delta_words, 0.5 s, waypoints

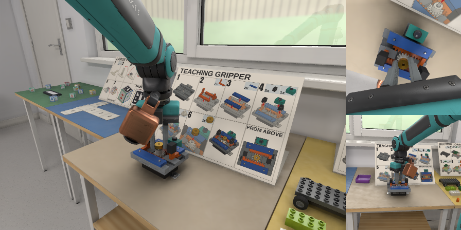R -41 270 495, 0 100 0, 100 0 -5, 23. Camera 351, 0 35 94, 100 1 0

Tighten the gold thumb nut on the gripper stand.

R down 1 ccw 2 open 11
